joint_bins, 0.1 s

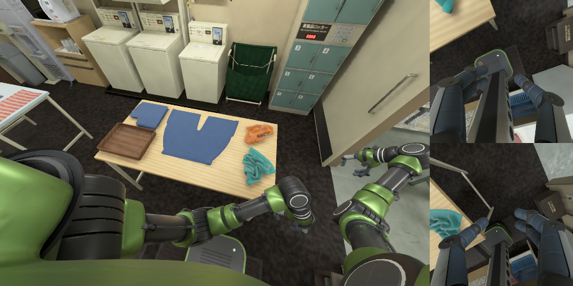R joints 40 39 67 42 -105 91, 598 -555 1102, 6 -2 -100, -50 -86 -1, 45, tips 0 -31 145, 12 31 146, -12 31 146. L joints -61 16 102 34 -95 131, 274 -245 1100, 0 1 -100, -50 -87 0, 45, tips 0 31 146, 12 -30 147, -12 -30 147. Torso joints 798. Base. Head 14 54. Camera 106 11 1796, 56 15 -81, 25 -97 0

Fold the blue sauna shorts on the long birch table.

129 127 130 128 127 128 90 128 128 128 128 128 128 128 128 128 127 128 129 127 128 129 92 128 128 128 128 128 128 128 128 128 128 138 137 130 128 128
